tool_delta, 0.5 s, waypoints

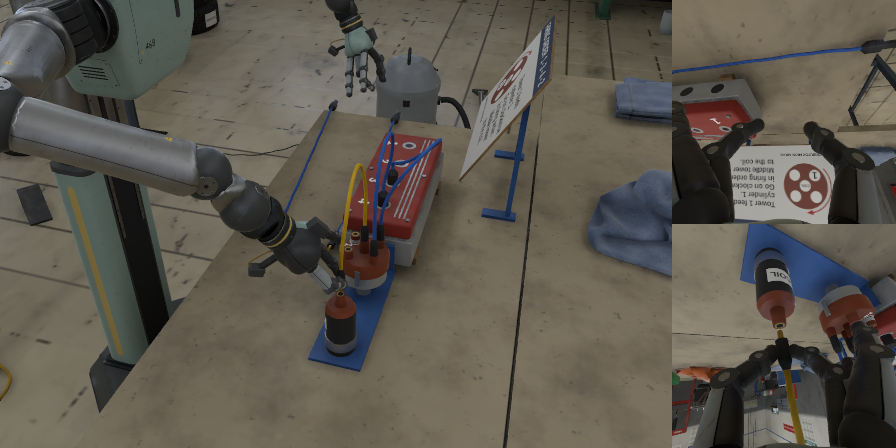R -3 702 814, 59 78 22, -22 -10 97, 8, tips 0 -14 144, 23 80 144, 0 11 145, -23 77 145. L 101 678 1584, 41 88 -24, 50 0 87, 45, tips 0 32 145, 23 -103 129, 0 -31 146, -23 -102 129. Base. Camera 1682, -1 59 81, 100 1 0

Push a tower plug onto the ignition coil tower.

R509499512498499501492t500530482i500501500m500457469r500500500 L501500499t500500500i500500500m500500500r500501500 B500500500
